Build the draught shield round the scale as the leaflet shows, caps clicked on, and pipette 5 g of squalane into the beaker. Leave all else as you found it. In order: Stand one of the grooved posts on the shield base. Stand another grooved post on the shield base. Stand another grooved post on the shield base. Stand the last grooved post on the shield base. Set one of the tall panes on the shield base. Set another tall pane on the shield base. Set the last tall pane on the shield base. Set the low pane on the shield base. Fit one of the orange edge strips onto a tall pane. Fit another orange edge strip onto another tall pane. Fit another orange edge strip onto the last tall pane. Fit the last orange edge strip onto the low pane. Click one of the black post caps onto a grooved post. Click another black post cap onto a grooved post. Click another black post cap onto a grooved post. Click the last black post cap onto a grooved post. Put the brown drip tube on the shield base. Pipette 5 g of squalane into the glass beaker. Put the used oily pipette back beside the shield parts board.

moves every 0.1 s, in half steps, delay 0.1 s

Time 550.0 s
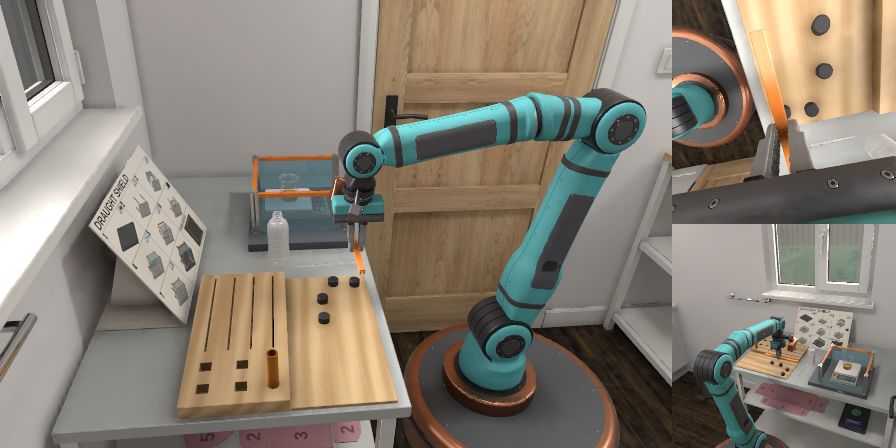C531 R512666499500600499400500491011

R494448618
R496450618
R493458622
R495472624
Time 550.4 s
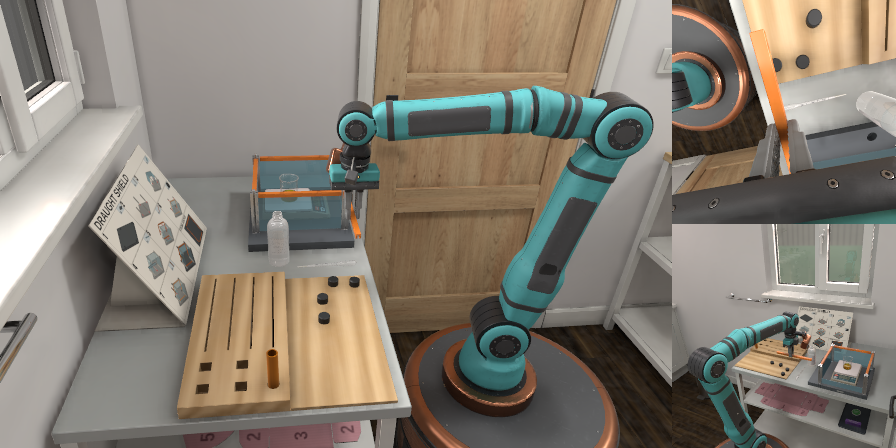C531 R510656523500600499400500491011

R493484628
R493492628
R493496628
R495498628
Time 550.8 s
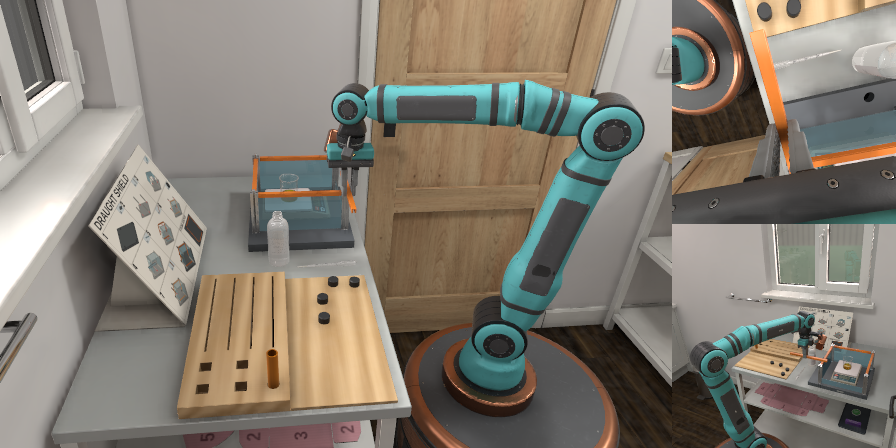C531 R509654546500600499400500491011

R495500630
R495500630
R493500630
R493500628
